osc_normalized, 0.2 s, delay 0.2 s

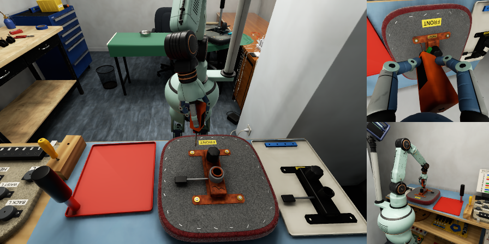R 401 -17 261, 17 22 -96, 53 80 28, 39, tips 0 -24 145, 22 12 145, -29 15 146. Base. Camera 866 -80 679, -73 2 -68, 2 100 1

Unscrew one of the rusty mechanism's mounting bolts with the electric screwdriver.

[0.000, -0.004, -0.004, 0.000, 0.000, 0.000, 0.66, 0.000, 0.000, 0.000, 0.004, -0.006, 0.000, 0.000, 0.000, 0.000, 0.000, 0.000, 0.000]
